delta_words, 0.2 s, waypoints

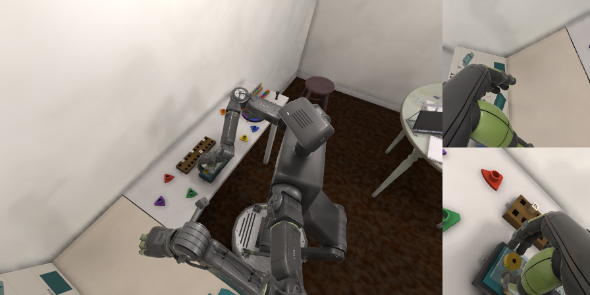R -80 1019 689, 0 100 -1, -90 1 44, 31, tips 15 24 125, 24 70 125, 7 70 126, -10 40 66, -21 39 59. L -156 707 215, 0 100 0, 94 0 -33, 96, tips 15 12 123, 21 -106 124, 4 -106 125, -13 -107 122, -28 -104 102. Base. Camera 1087, 0 77 64, 100 0 0

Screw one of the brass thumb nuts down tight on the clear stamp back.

R away 2 ccw 27 close 8t500505500i500495500m500494500r500500500l500500500 L right 0 tipaway 0 B500500500
